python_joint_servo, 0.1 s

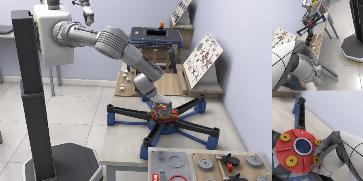R joints 61 97 -95 114 -143 38 -93, 478 -498 874, 0 0 -100, 94 -34 0, 19, tips 15 32 134, 26 66 136, 6 67 135, -11 43 71. L joints 81 119 -91 103 145 -77 -90, 365 579 1092, 0 0 -100, -17 99 0, 4, tips 17 -36 122, 19 -66 124, 7 -47 80, -11 -43 71. Torso joints 760. Base. Camera -117 -1516 1620, 36 81 -46, 92 -38 4
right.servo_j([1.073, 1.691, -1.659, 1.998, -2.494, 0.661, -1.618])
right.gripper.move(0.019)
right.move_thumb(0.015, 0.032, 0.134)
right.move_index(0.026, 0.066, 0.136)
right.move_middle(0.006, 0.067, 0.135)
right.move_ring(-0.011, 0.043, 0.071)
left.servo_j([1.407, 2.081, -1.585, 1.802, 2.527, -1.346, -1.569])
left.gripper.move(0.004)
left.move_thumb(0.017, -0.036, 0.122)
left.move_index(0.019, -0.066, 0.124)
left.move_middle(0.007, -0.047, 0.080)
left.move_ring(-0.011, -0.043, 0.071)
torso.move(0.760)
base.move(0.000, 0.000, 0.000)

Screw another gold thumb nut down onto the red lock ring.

right.servo_j([1.111, 1.620, -1.655, 2.029, -2.468, 0.969, -1.308])
right.gripper.move(0.003)
right.move_thumb(0.016, 0.047, 0.131)
right.move_index(0.025, 0.058, 0.133)
right.move_middle(0.006, 0.061, 0.133)
right.move_ring(-0.011, 0.043, 0.068)
left.servo_j([1.409, 2.081, -1.582, 1.800, 2.527, -1.350, -1.566])
left.move_index(0.018, -0.065, 0.124)
torso.move(0.758)
